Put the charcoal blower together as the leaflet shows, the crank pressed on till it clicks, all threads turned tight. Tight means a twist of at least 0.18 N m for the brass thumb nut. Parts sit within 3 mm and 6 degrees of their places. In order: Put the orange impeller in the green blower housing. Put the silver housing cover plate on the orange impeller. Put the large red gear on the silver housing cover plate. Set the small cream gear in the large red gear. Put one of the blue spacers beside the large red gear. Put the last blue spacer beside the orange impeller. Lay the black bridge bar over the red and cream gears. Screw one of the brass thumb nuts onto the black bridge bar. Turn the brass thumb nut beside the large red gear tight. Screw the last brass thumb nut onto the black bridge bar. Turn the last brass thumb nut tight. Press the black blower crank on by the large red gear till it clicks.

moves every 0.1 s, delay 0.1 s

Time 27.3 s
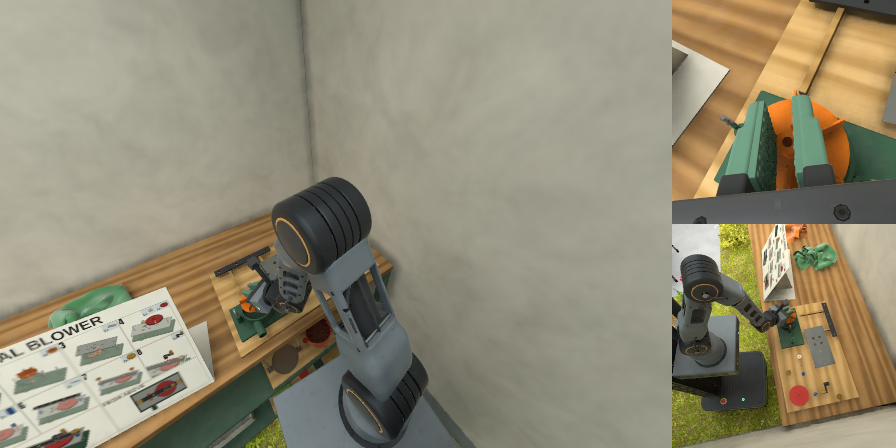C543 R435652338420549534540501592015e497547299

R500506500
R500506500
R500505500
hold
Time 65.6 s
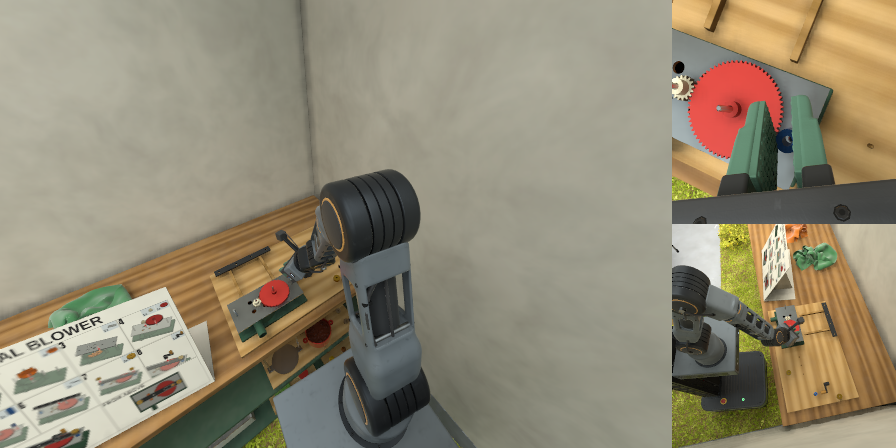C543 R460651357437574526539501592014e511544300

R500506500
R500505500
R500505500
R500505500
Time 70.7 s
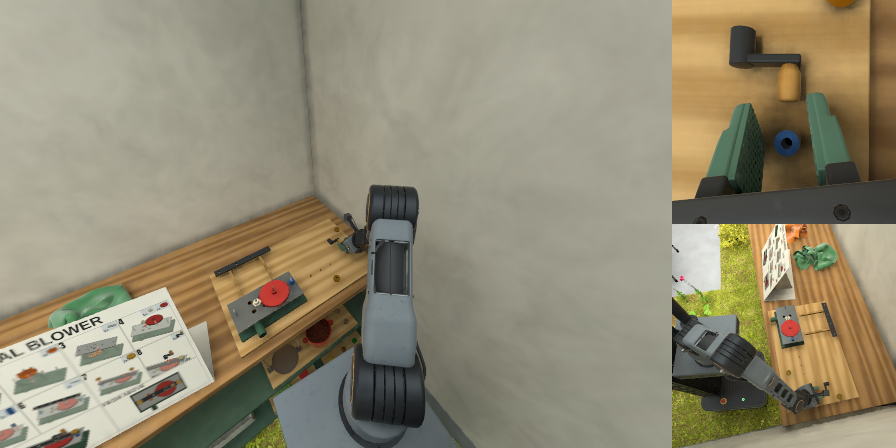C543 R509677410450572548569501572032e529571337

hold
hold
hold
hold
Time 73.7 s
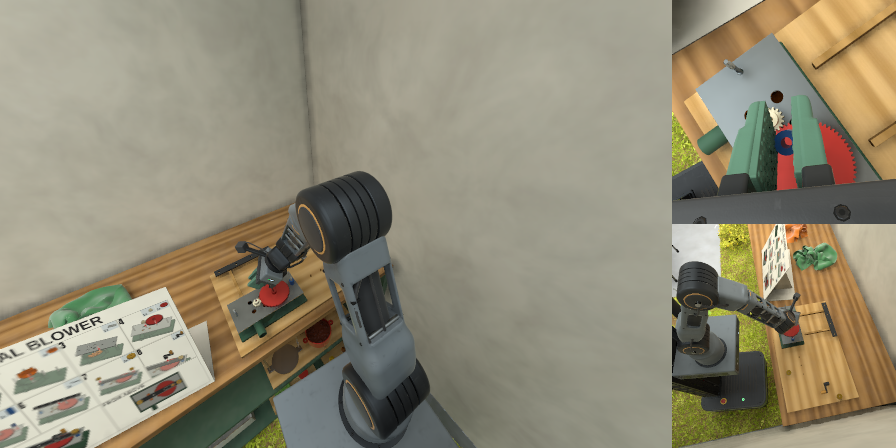C543 R437647341432572487482500598014e503547302

R480502482500494501500
R490502491
R497501497499499500500
R500500500
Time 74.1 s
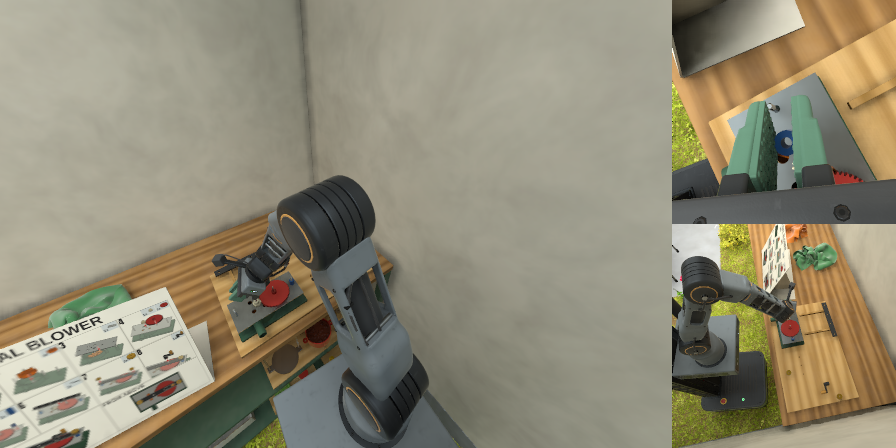C543 R428648332433572480472500596014e498547301

R500499501500500500500
R499500499
R493503493
R486507487
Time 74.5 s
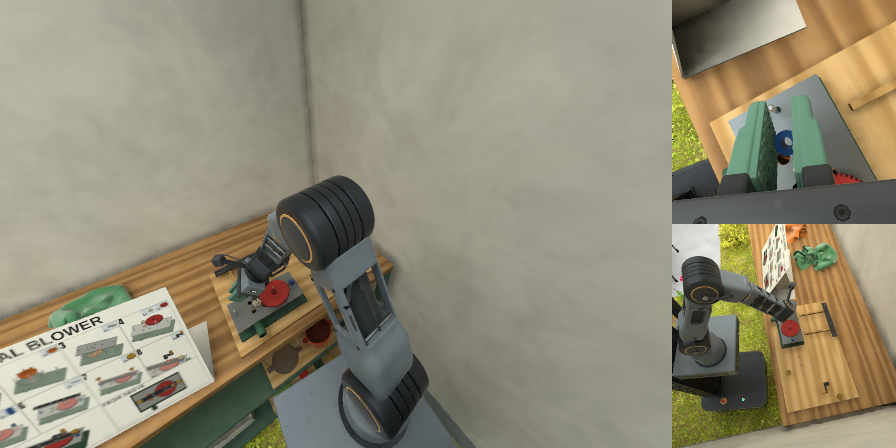C543 R427648332433572480471500596014e498548301

R485511486
R489512489
R495508494500501500500
R498503498
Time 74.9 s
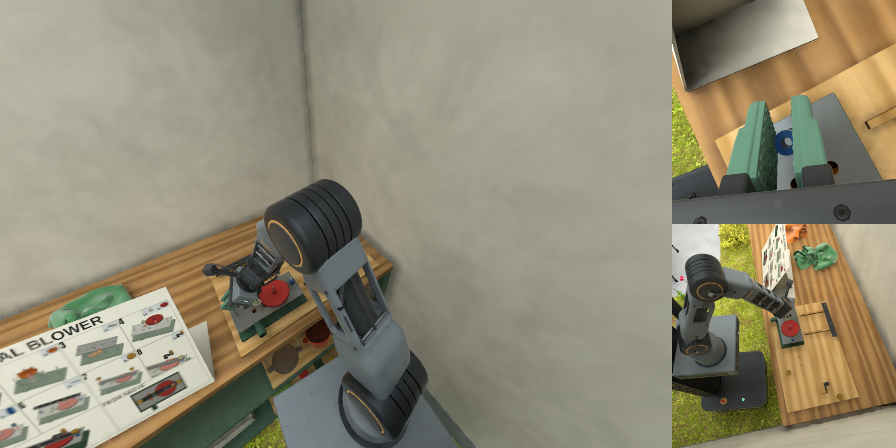C543 R422652327433572480471500596014e494549301

hold
hold
R500501500
R500503500
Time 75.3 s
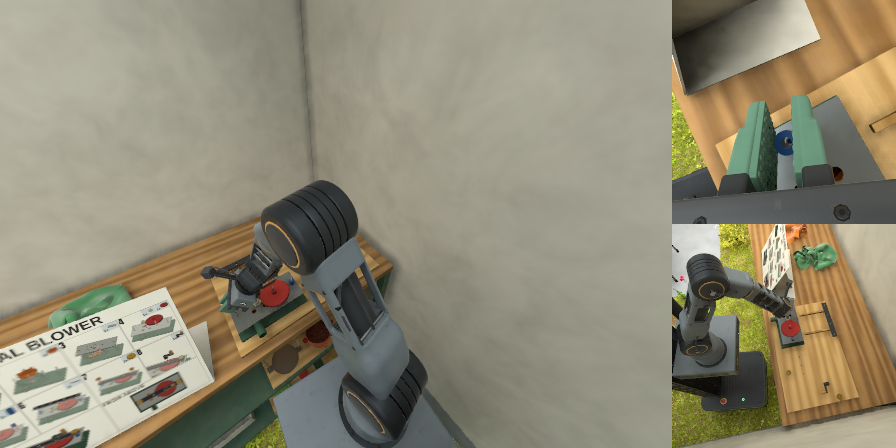C543 R422653326433572480472500596014e493550301

R500505501499499500500
R500506501
R500506500
R500507500
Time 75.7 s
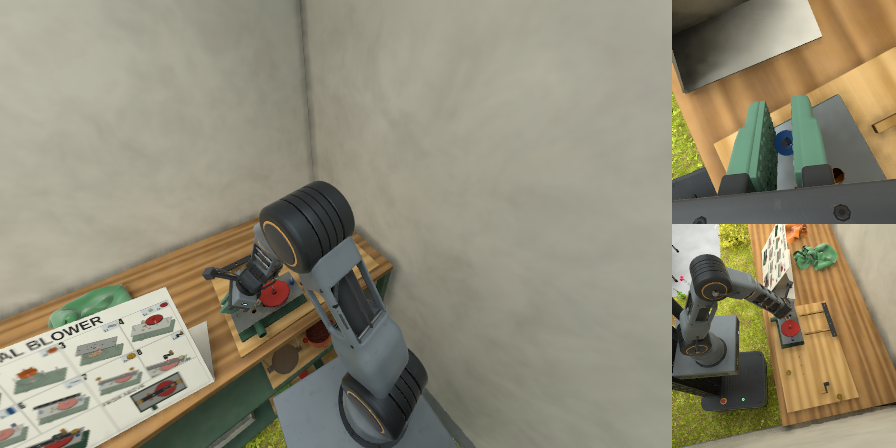C543 R422655326433572479471501596014e492551302

R500504500
hold
R500500500
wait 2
R500509500
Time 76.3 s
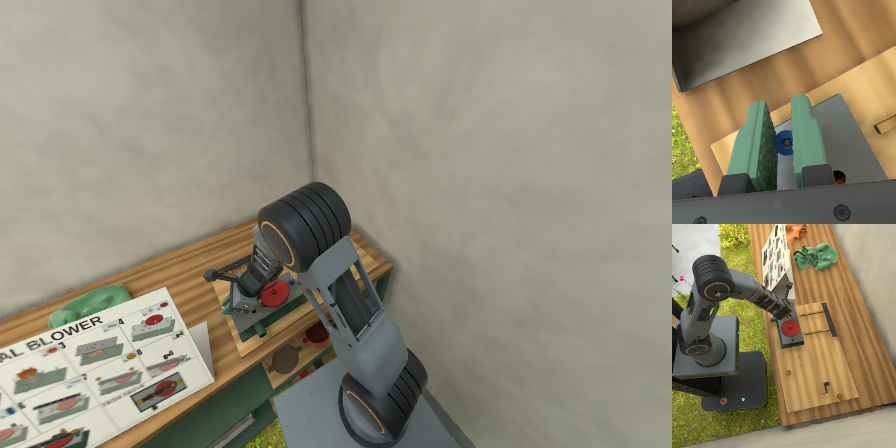C543 R422656326433572479471501596014e491551303

R500518500
R500518500
R500512500500500500511
R500506500
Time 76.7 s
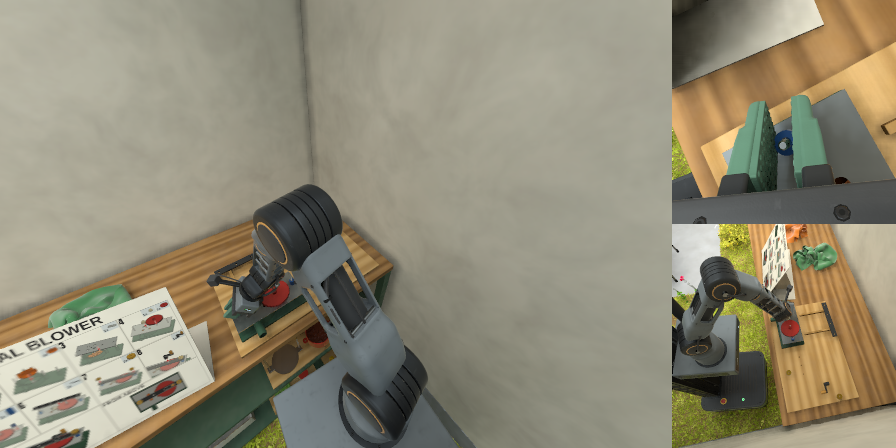C543 R422662326433572479471501596014e488554305

hold
hold
hold
hold
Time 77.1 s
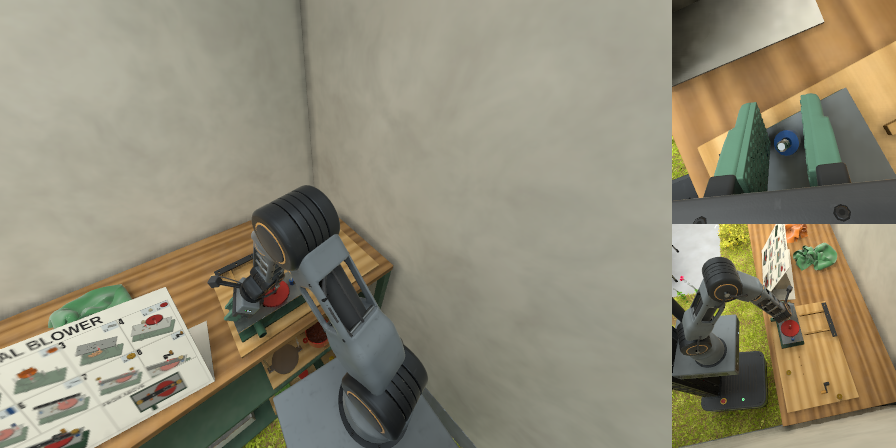C543 R422663326433572479471501596025e487555306

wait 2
R500487500
R499474502
R497469514501498500500
R493473528501495500517
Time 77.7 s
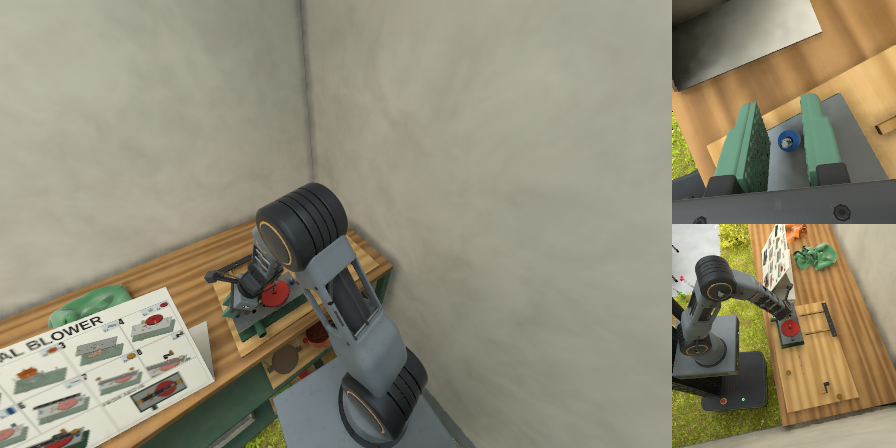C543 R421656327433572479471501596025e490552304

R489484541500493500500
R487494547500492499500
R487502550500492499500
R487505550500493500500
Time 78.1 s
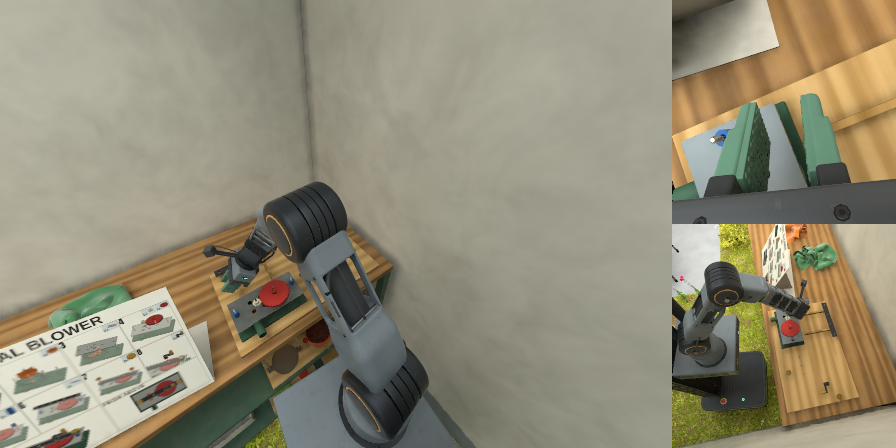C543 R417651344436572473461501592029e490555309

R488508550500493500500
R487510550501492500500
R487513549501492500500
R487515548501493500500
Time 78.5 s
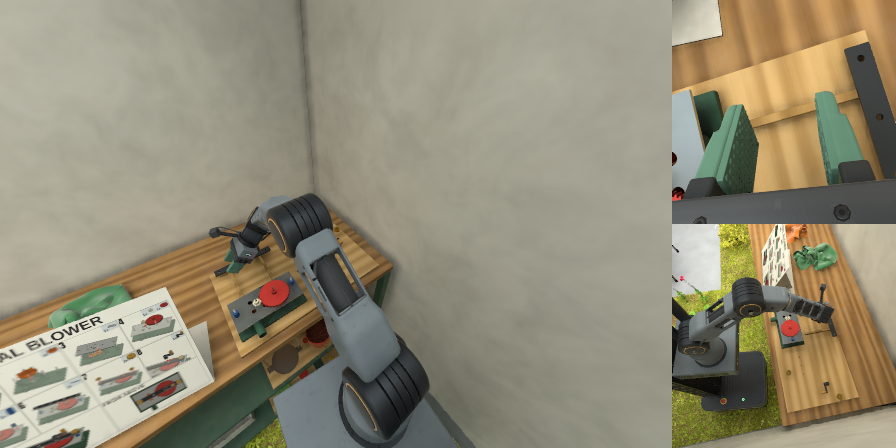C543 R412654365440573466451501587042e485570323

R488517543501494500500
R490518538501494501500
R493518527500495501500
R495517517500497501500
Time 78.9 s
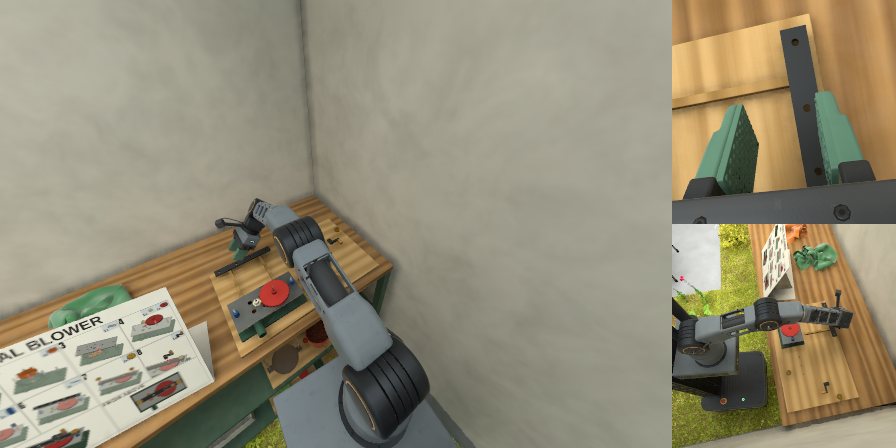C543 R408662383444573460442500582042e480593335

R496511507
R498504502
R499500501501500500500
hold
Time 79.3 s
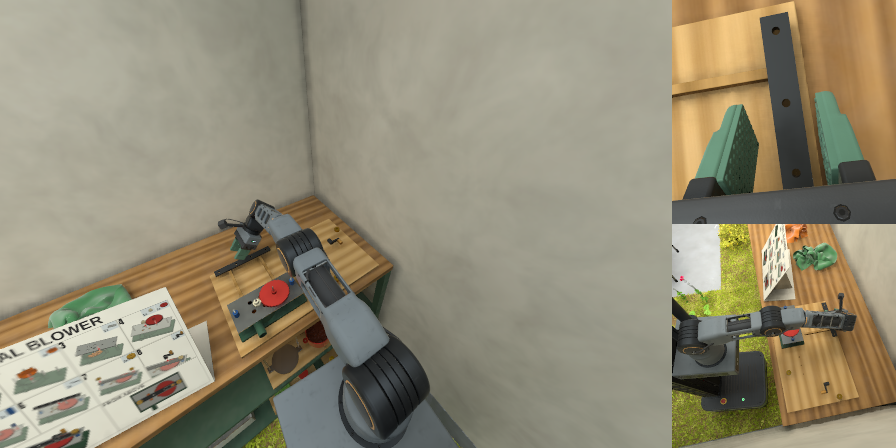C543 R406666385445573459441500581042e479606338

R500500500500500500500
R500500499
R501509499499500500500
R500520498498499499500
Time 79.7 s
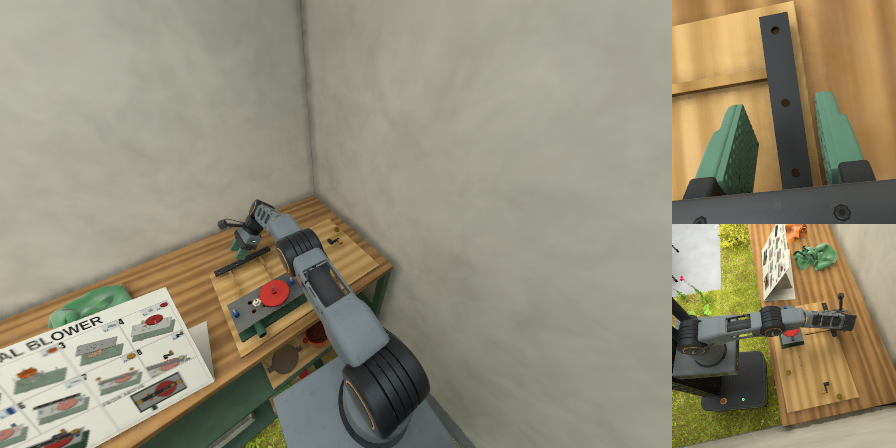C543 R406666385445573459441500581042e479606338

R500524499
R500518499
R501510500
hold
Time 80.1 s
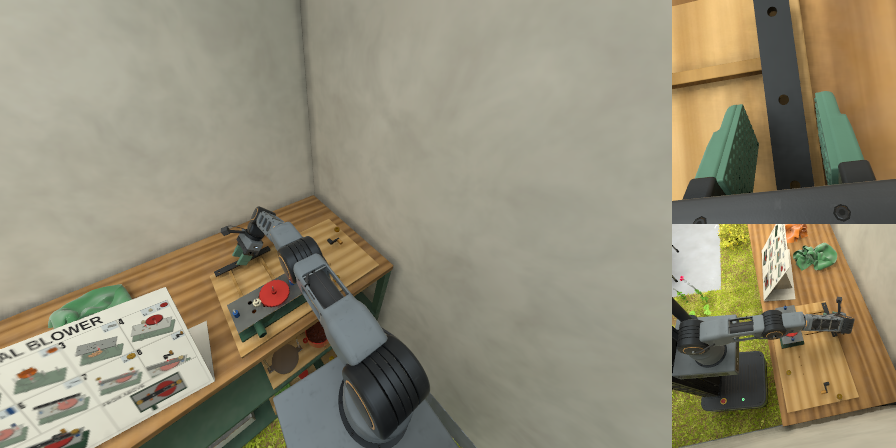C543 R407674385446573457440502580042e479614338

R500501500
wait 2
R500500500500500500460
R500499500500500500460
R500499500500500500460
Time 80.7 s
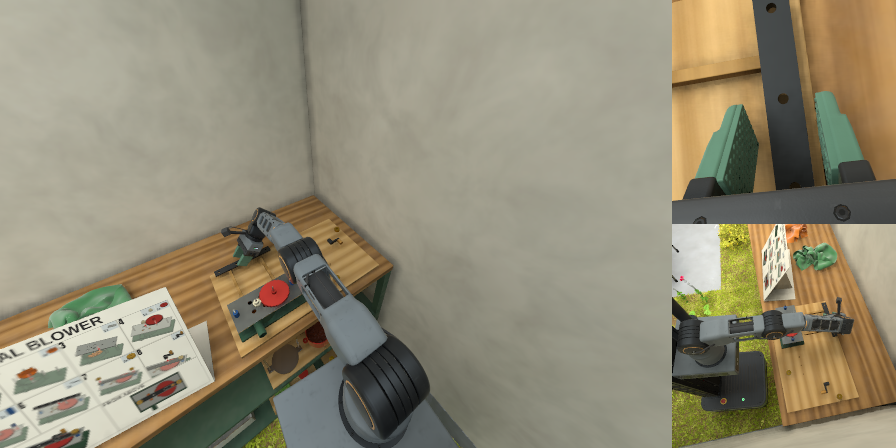C543 R407675385446573458440502580042e479614338

hold
hold
R500500500500500500464
hold
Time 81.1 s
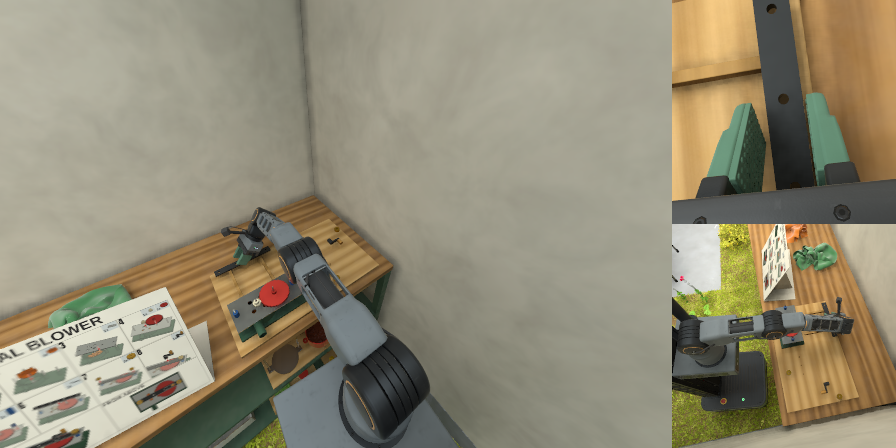C543 R407674385446573458440502580027e479614338

hold
hold
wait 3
R500491500
R501480500
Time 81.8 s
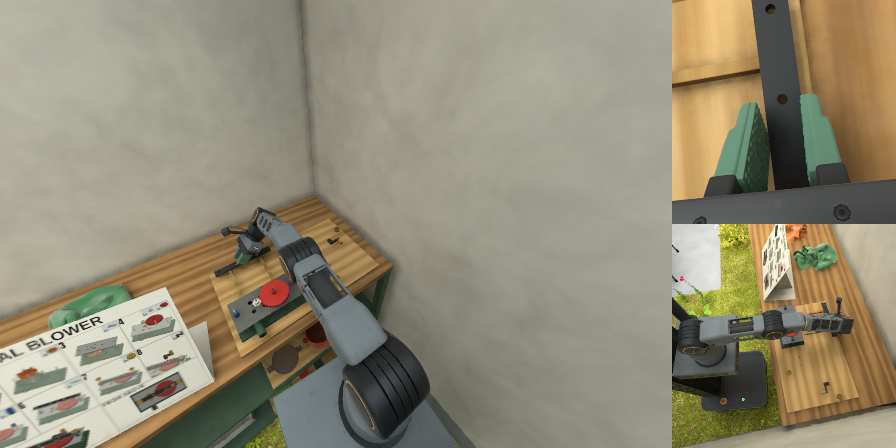C543 R407674385446573457440502580025e479614338

R503466496
R507458491
R513456483
R520460474500500500500
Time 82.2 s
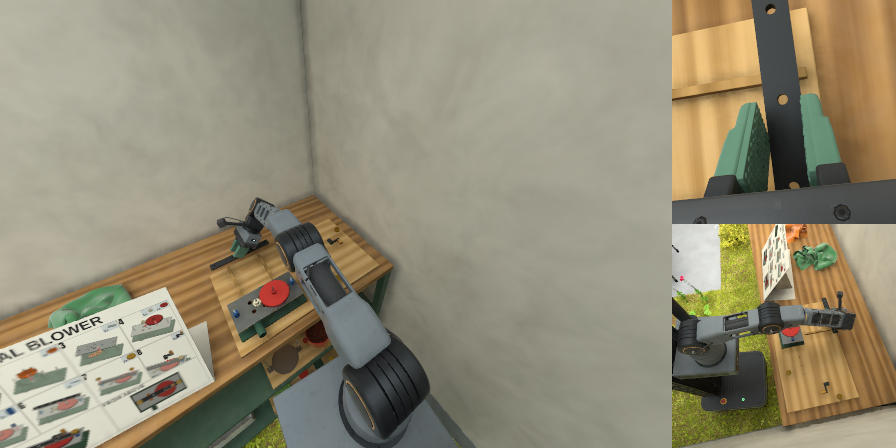C543 R408660382446573458440502580025e480600337

R525468467
R528475463501500500500
R529484462
R528491463
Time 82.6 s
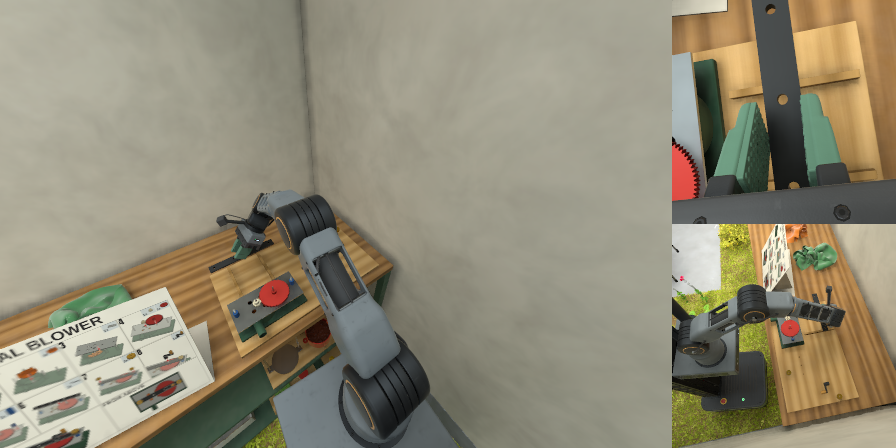C543 R419647369445573460441500581025e486573328

R523498470
R516502479
R508503489
R503502497500500500500
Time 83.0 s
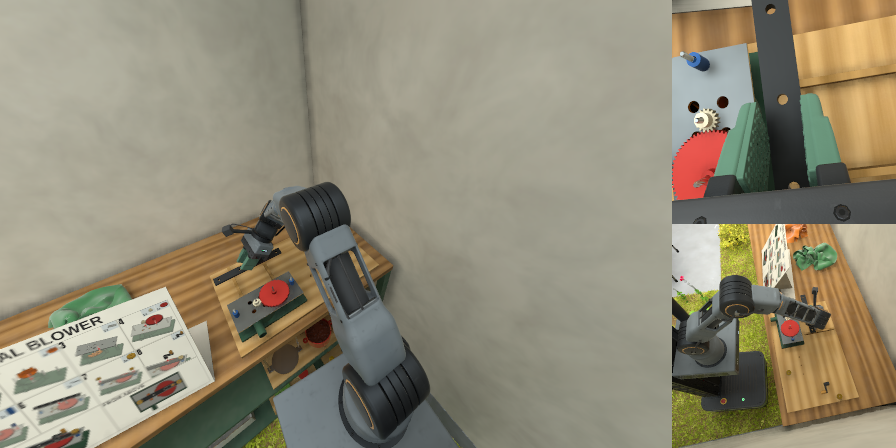C543 R427646357445573459441500581025e492561320

hold
hold
R506502491
R513504482
R518505476501499501500
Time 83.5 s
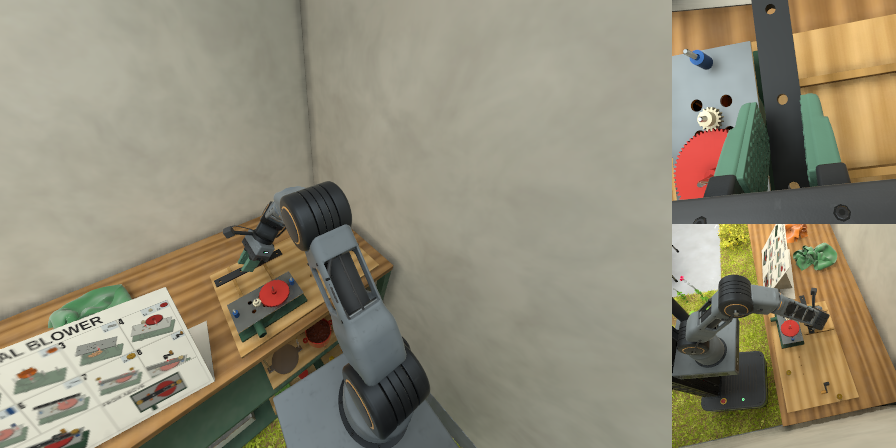C543 R429647356445573459441500581025e493560319

R519506475
R519507474
R519507474
R516509479
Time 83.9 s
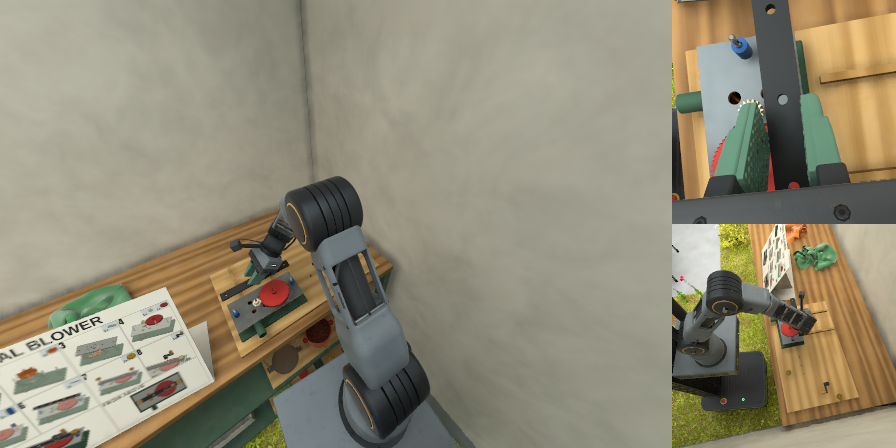C543 R436650346444573460441499580025e497555314

R511510486
R506508493
hold
R500500500
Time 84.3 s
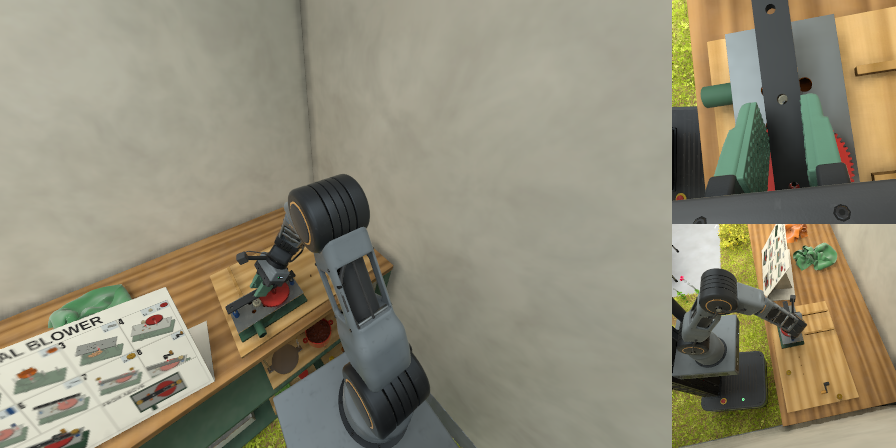C543 R441653339445573460440499580025e498553312

hold
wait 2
R500501500501500500500
R500503500
R500504500
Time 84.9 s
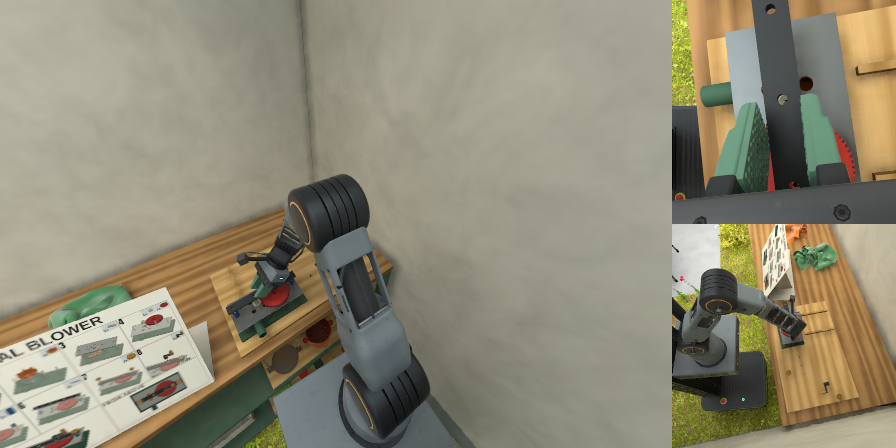C543 R441654339445573460440499580025e498553312

R500505500
R500505500
R500505500
R500505500
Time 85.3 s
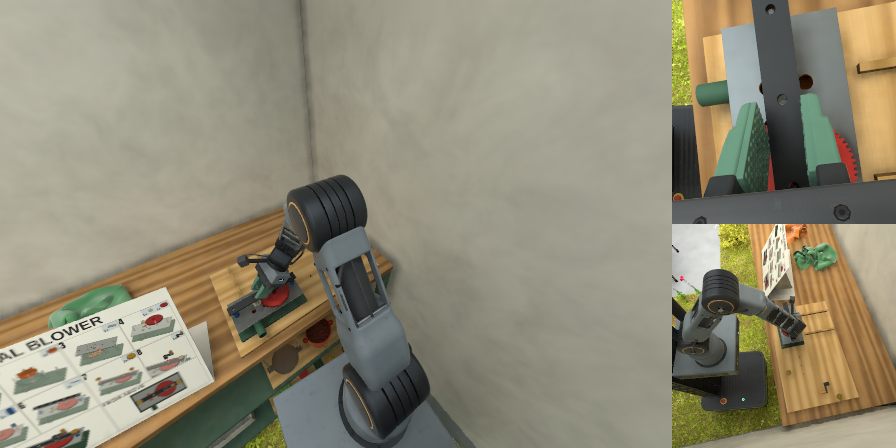C543 R441656339445573460440499580025e498554313

R500505500
R500505500
R500505500
R500505500
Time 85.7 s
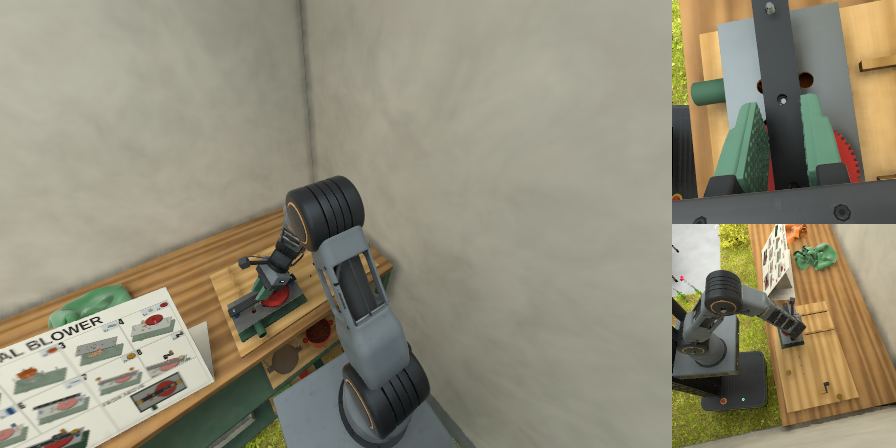C543 R441658339445573460440499580025e497555314

R500505500
R500503500
R500501500
hold
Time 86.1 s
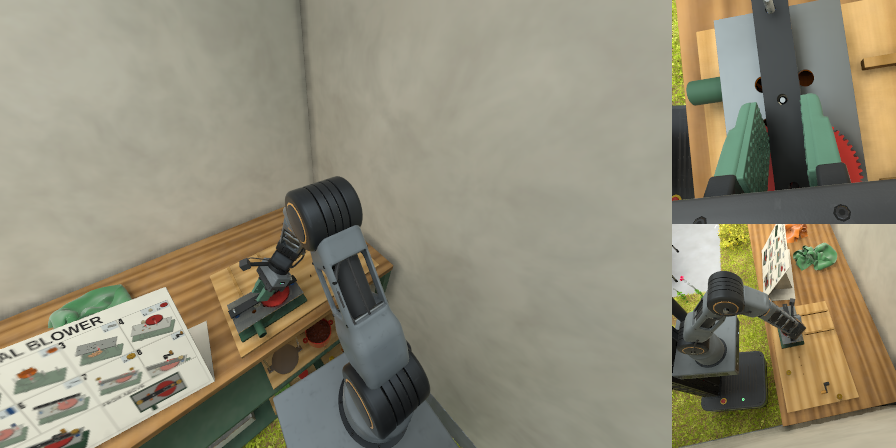C543 R441660339445573460440499580025e496556315

hold
R500501500501499499510
hold
R500501500500500500500
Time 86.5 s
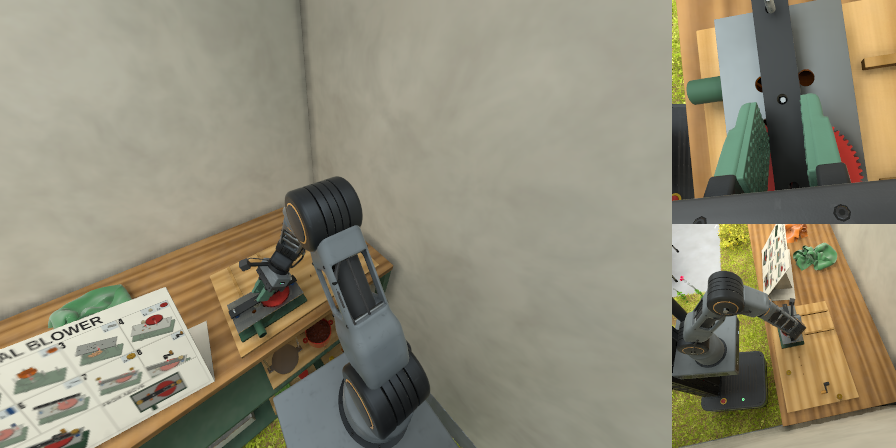C543 R441660339445574460440498580025e496556315

hold
R500500500
hold
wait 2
R501486501500499500500
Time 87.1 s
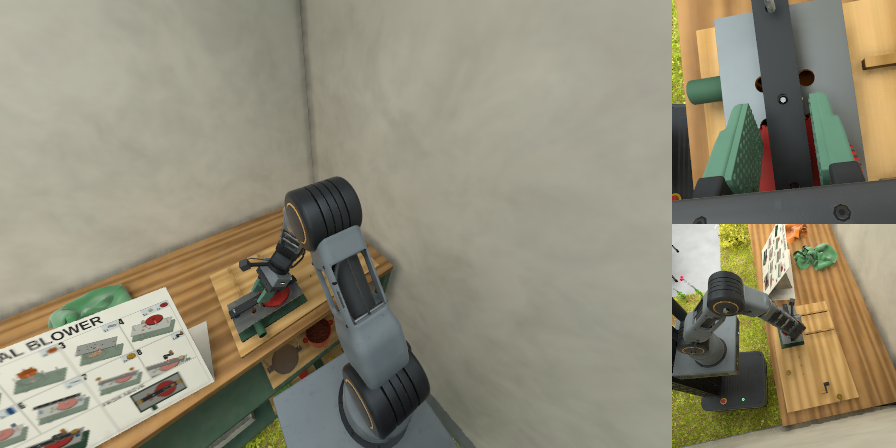C543 R441660339445573460440499580035e496556315

R503474505501497499507
R514474520504488496500
R525483535506479493500
R532492545507475492500
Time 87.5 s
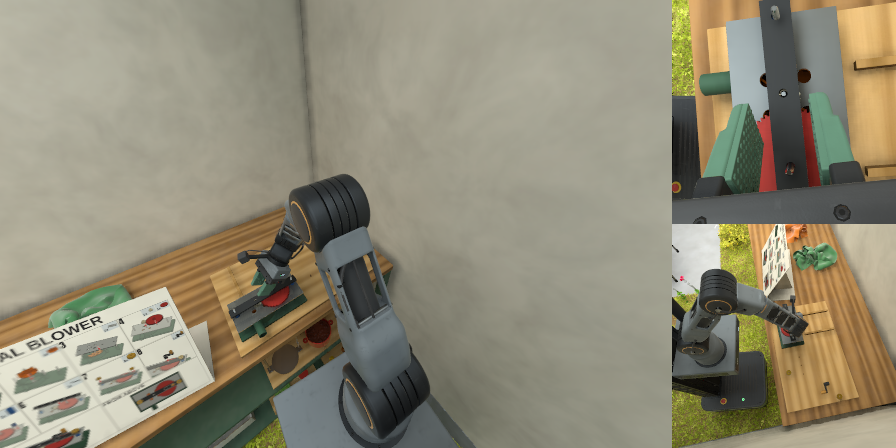C543 R443652343450576458434498575035e499553313

R534498547508474493500
R534502548509473494500
R534505549509473494500
R533507549510473495500
